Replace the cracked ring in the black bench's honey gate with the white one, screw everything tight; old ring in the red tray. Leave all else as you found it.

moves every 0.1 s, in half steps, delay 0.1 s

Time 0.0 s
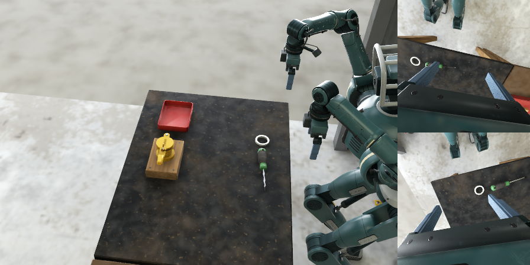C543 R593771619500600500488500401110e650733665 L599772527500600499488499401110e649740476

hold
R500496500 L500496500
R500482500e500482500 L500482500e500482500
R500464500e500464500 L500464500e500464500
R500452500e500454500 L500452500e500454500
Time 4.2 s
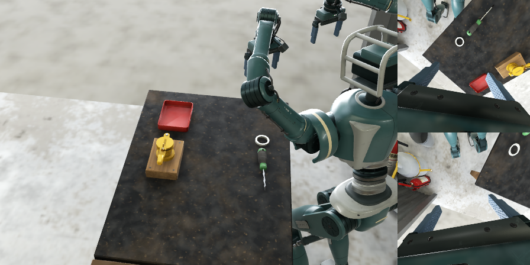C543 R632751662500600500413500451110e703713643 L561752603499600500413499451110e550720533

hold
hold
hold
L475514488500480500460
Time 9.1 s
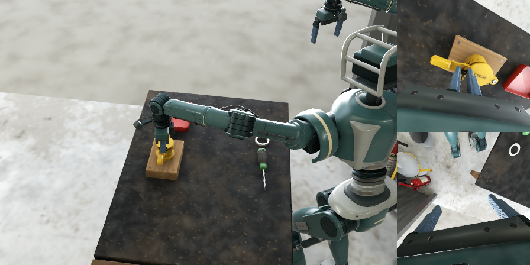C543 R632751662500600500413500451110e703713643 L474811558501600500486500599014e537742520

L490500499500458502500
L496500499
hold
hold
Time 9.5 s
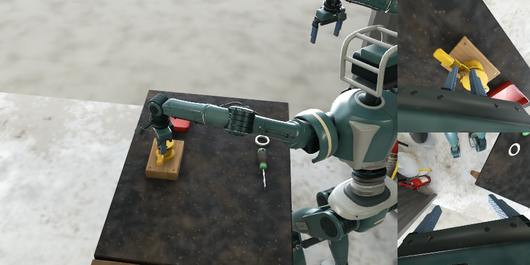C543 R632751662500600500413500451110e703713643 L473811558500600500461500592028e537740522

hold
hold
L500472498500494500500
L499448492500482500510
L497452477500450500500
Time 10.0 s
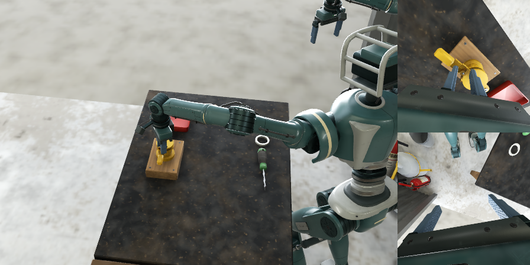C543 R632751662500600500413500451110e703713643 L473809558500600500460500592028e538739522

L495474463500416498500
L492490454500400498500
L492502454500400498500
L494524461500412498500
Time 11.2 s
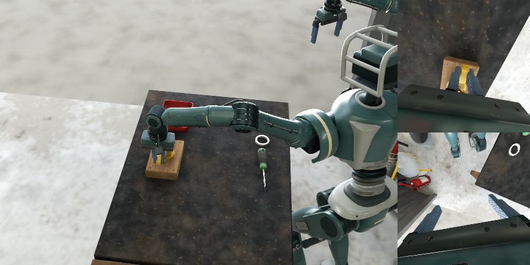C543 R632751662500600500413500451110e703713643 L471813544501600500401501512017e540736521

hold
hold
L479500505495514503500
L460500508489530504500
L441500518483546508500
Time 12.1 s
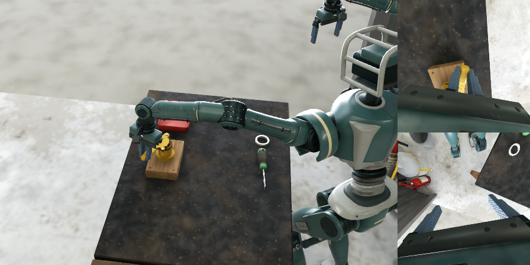C543 R632751662500600500413500451110e703713643 L458813548494599488414501551017e532744533

L439498560483566520500
L446498565487564522500
L453498570488564525500
L460496577490566525500
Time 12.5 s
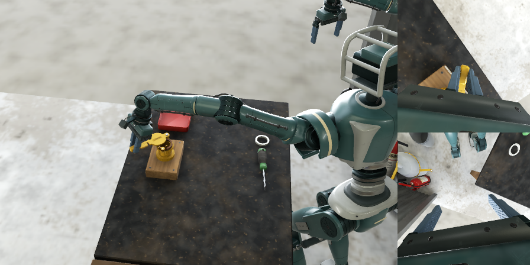C543 R632751662500600500413500451110e703713643 L447813559477596484444501583017e530748544

L468496582492568525500
L475496585496568528500
L485496587500568528500
L495496588502568527500
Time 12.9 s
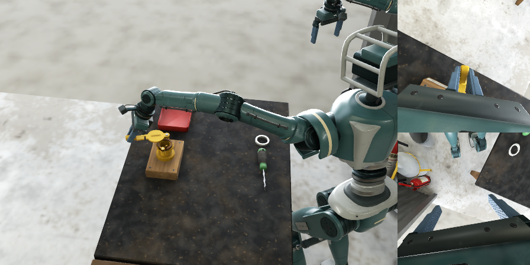C543 R632751662500600500413500451110e703713643 L440813575455589495490501599017e530746545

L503496589504570525500
L511496578505562519500
L515496567504552511500
L512496544503534507500
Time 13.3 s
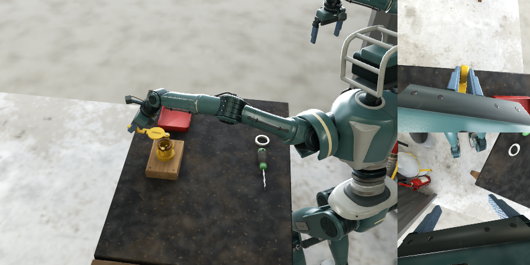C543 R632751662500600500413500451110e703713643 L441813589447583515529501596018e531745541

hold
L503496519
hold
L502496516503510505516
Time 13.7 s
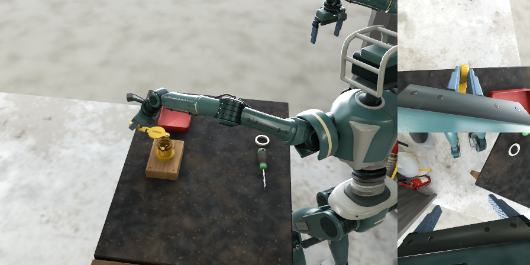C543 R632751662500600500413500451110e703713643 L442813591448583520536501593018e531746540

hold
L502496514
hold
L500496502
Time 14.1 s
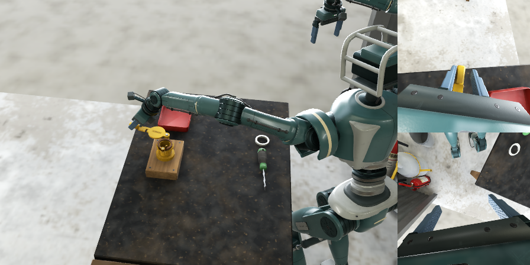C543 R632751662500600500413500451110e703713643 L442812593447582522539500592034e531746539

L502470502
L508446497499508496538
L536444473488536484500
L567466445478566471500
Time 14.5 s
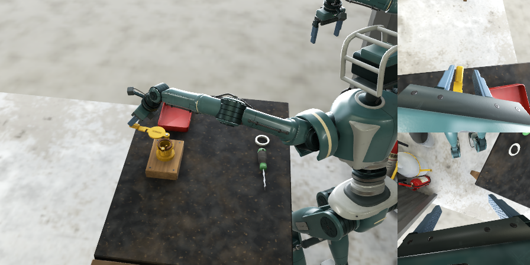C543 R632751662500600500413500451110e703713643 L444805593450583524544500590047e531745538

L585486432469586465500
L591496428462594466500
L595502429455594473500
L591508430455588479500
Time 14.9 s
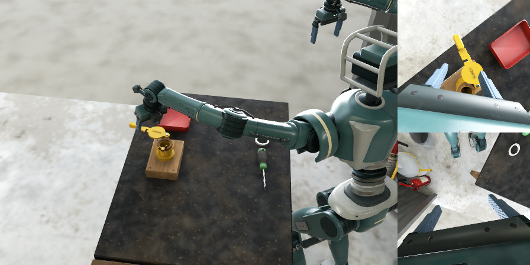C543 R632751662500600500413500451110e703713643 L459802580483596524584501555072e532748527

L571534444462570486500
L544558462473544494500
L521562481486520498500
L507546493494508499460
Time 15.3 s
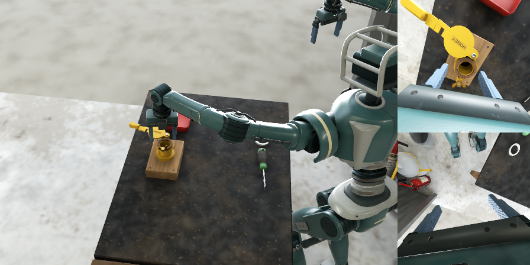C543 R632751662500600500413500451110e703713643 L474809569499600501600500506072e533748522

L502524498498502500460
L500510500500500500460
L498502502502498500460
L496500501500498500490
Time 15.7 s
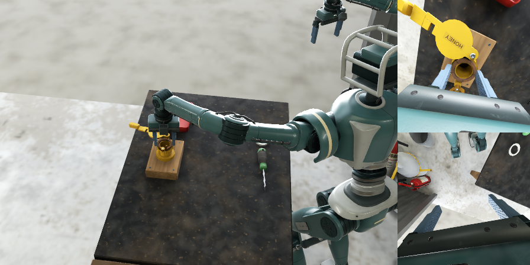C543 R632751662500600500413500451110e703713643 L475814568500600500600500504056e533750521

L496500501500498500490
L496500499500500500490
hold
hold
hold
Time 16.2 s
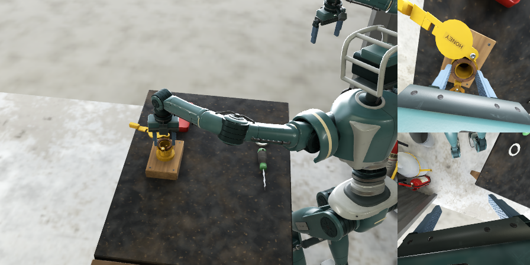C543 R632751662500600500413500451110e703713643 L475814568501600500600499505056e533750522

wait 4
L496482499
L495462503
L498442526
L506442553
L512464587500500502500
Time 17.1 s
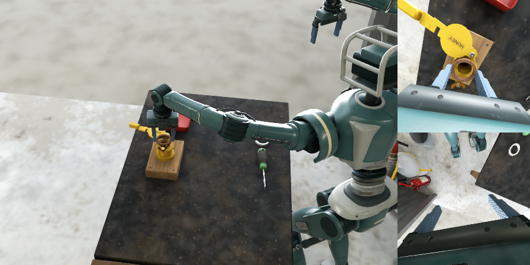C543 R632751662500600500413500451110e703713643 L474807570501600500600499505056e533747524

L512494611
L513520621
L513538619
L512552613
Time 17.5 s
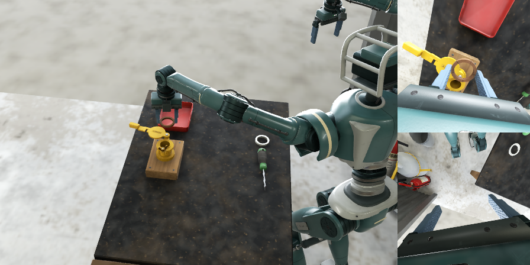C543 R632751662500600500413500451110e703713643 L476804592500600499600500505056e532742542

L512560611
L512562609
L511560603
L508548582
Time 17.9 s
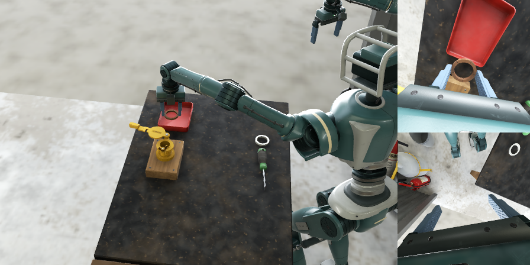C543 R632751662500600500413500451110e703713643 L479816615500600499600500505056e532748563

L507536560e515532565
L505520537e519512547
L501508518502500502500e514498526
hold
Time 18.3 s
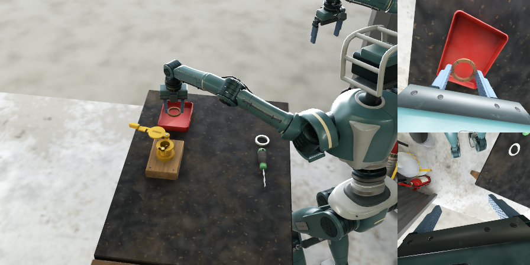C543 R632751662500600500413500451110e703713643 L481825628500600500600500505056e535755578

hold
hold
hold
L502510486
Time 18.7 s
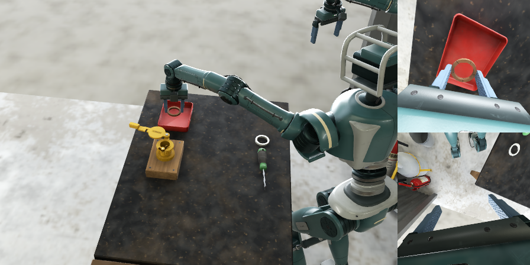C543 R632751662500600500413500451110e703713643 L481825629499600500600501505056e536755579

L504524474500500498500
L504538474e484504469
L503546482
L501544490
